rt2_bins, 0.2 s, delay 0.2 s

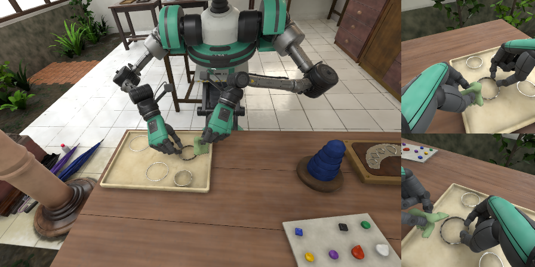R 552 -124 37, -5 49 -87, 99 10 -1, 3, tips 16 33 122, 17 59 123, 6 44 69, -10 41 61, -21 40 55. L 524 -43 58, 1 -50 -86, -100 -1 0, 0, tips 17 -43 123, 16 -59 124, 7 -45 62, -10 -43 56, -22 -42 51. Base. Camera 951 39 515, -70 -14 -70, -11 99 -9

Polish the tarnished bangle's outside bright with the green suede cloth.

0 128 128 128 128 128 128 225 128 125 130 127 133 129 128 128 129 128 128 128 128 128 128 128 128 128 128 128 128 255 128 128 128 128 128 128 128 128 128 128 128 128 128 128 128 128 128 128
